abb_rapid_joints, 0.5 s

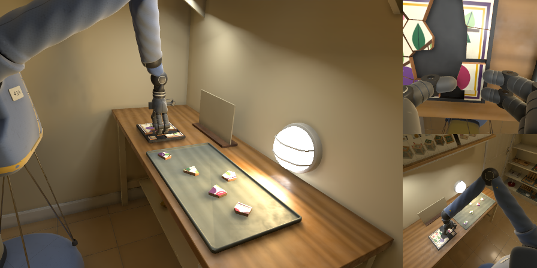R joints 124 2 -129 107 -45 23 -86, 672 115 46, 0 0 -100, 16 -99 0, 37, tips 0 -32 159, 15 28 160, -15 28 161. Torso joints 516. Base. Camera 472 -1062 519, 32 87 -37, 95 -31 7
MoveAbsJ [124.4,1.7,-128.8,107.0,-45.2,22.6,-86.4], vmax, fine, tool0;
g_MoveTo 37.4;
Set_thumb [0.0,-31.5,159.1];
Set_index [15.2,28.4,160.3];
Set_middle [-15.2,28.3,160.7];
Set_torso [515.5];
Set_base [0.0,0.0,0.0];

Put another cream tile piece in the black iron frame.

MoveAbsJ [123.1,1.5,-129.4,107.0,-44.9,21.2,-86.5], vmax, fine, tool0;
g_MoveTo 22.8;
Set_thumb [0.0,-26.0,157.1];
Set_index [15.2,24.4,159.0];
Set_middle [-15.2,23.2,159.2];
Set_base [0.0,0.1,0.0];
